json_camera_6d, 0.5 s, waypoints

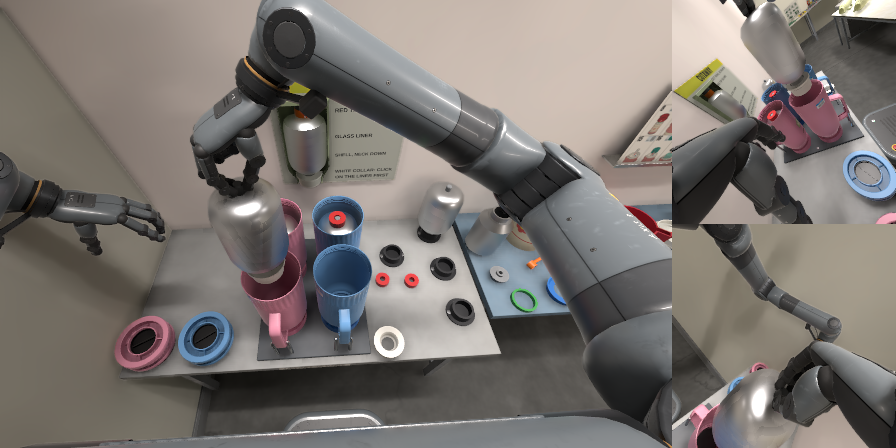R -146 -59 428, -4 62 78, -95 22 -22, 6, tips 17 35 123, 25 58 124, 6 57 124, -13 42 57. L -429 36 591, 0 61 80, -93 29 -22, 96, tips 17 13 122, 29 -106 123, 6 -107 125, -18 -107 121. Base. Camera 868, 0 -61 -79
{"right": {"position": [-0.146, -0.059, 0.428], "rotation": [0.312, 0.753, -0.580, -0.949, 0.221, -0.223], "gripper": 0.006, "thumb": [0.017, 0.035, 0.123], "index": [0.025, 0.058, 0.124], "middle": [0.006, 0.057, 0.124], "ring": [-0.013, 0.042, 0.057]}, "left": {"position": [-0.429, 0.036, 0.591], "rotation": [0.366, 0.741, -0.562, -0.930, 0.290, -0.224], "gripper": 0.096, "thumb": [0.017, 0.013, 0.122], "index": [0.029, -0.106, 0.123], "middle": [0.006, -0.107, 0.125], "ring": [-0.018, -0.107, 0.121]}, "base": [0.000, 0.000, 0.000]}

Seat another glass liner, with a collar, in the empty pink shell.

{"right": {"position": [-0.144, -0.026, 0.465], "rotation": [0.312, 0.753, -0.579, -0.949, 0.221, -0.223], "gripper": 0.000, "thumb": [0.020, 0.057, 0.114], "index": [0.024, 0.046, 0.120], "middle": [0.006, 0.046, 0.119], "ring": [-0.013, 0.042, 0.057]}, "left": {"position": [-0.428, 0.036, 0.591], "rotation": [0.366, 0.742, -0.562, -0.930, 0.290, -0.224], "gripper": 0.096, "thumb": [0.017, 0.013, 0.122], "index": [0.029, -0.106, 0.123], "middle": [0.006, -0.107, 0.125], "ring": [-0.018, -0.107, 0.121]}, "base": [0.000, 0.000, 0.000]}
